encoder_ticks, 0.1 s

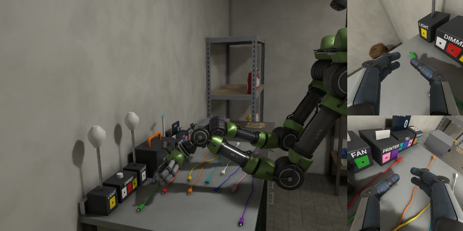R joints -33 30 81 -38 -72 136, 696 -49 81, 44 -78 -45, -69 -61 38, 23, tips 0 -21 145, 12 20 147, -12 20 147. L joints 7 21 97 -16 -66 108, 691 432 87, 29 84 -45, 80 -48 -38, 21, tips 0 20 146, 12 -18 147, -12 -18 147. Torso joints 565. Base. Camera 267 1322 526, 36 -91 -20, -93 -36 -4
1674,2391,2970,1610,1224,3596,23,0,-21,145,12,20,147,-12,20,147,2123,2286,3150,1865,1296,3276,21,0,20,146,12,-18,147,-12,-18,147,565,0,0,2048

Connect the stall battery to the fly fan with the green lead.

1653,2489,2768,1551,1263,3726,23,0,-20,145,12,19,147,-12,19,147,2144,2374,2971,1788,1364,3393,21,0,20,146,12,-18,147,-12,-18,147,565,0,0,2048
